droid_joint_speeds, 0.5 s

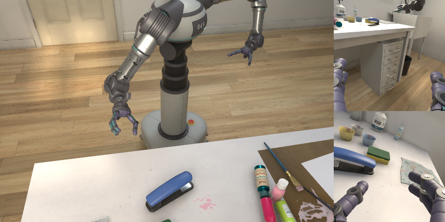R joints 130 37 -67 111 -31 80 100, 222 -579 887, 76 -62 -22, -48 -75 46, 42, tips 0 -28 96, 8 25 97, -8 25 97. L joints 104 44 20 105 45 -62 -71, 276 99 801, -1 -100 -7, -100 1 1, 83, tips 0 50 96, 8 -49 97, -8 -49 97. Torso joints 207. Camera 617 -933 1455, -42 59 -69, 81 59 1

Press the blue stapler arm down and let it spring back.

[-0.40, -0.04, 0.26, -0.38, 0.06, -0.11, -0.45, 0.50, 0.000, -0.008, 0.001, 0.000, 0.008, 0.000, 0.000, 0.008, 0.000, 0.00, 0.00, 0.00, 0.00, 0.00, 0.00, 0.00, 0.00, 0.000, 0.000, 0.000, 0.000, 0.000, 0.000, 0.000, 0.000, 0.000, 0.000]
